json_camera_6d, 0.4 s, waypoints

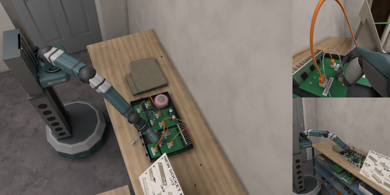R 105 256 1458, 68 29 68, 26 76 -59, 2, tips 17 34 107, 19 57 108, 7 45 62. Base. Camera 1410, 0 -55 -83
{"arm": {"position": [0.105, 0.256, 1.458], "rotation": [0.689, -0.577, -0.439, 0.261, 0.762, -0.592], "gripper": 0.002, "thumb": [0.017, 0.034, 0.107], "index": [0.019, 0.057, 0.108], "middle": [0.007, 0.045, 0.062]}, "base": [0.000, 0.000, 0.000]}

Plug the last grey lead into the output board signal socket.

{"arm": {"position": [0.105, 0.264, 1.468], "rotation": [0.707, -0.573, -0.414, 0.277, 0.764, -0.583], "gripper": 0.000, "thumb": [0.018, 0.044, 0.101], "index": [0.020, 0.046, 0.101], "middle": [0.007, 0.045, 0.062]}, "base": [0.000, 0.000, 0.000]}
